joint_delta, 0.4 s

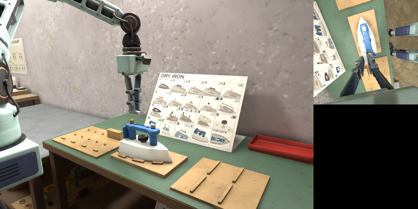R joints -47 37 -77 113 41 64 39, 443 -81 1016, 0 1 -100, -100 -6 0, 13. Torso joints 369. Base. Camera -101 -629 1204, 75 62 -23, 63 -78 -2

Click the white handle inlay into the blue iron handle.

R568505528528511460448487
